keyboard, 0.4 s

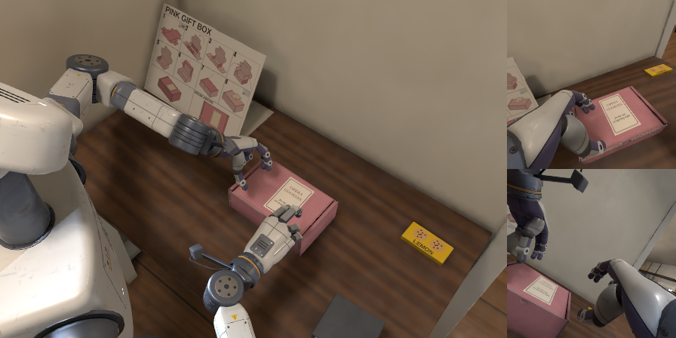R 60 932 563, 47 67 57, 44 -74 51, 62, tips 15 8 124, 24 85 125, 7 86 125, -10 40 66, -21 39 59. L -7 960 729, 31 91 -26, -64 0 -77, 63, tips 15 -8 124, 24 -86 126, 6 -86 125, -10 -40 66, -21 -39 60. Base. Camera 1866, -1 79 61, 100 1 0

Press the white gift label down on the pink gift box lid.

R> x1 L> d6 r39 w8 z20 thumb 0 10 0 index 0 -10 0 middle 0 -10 0
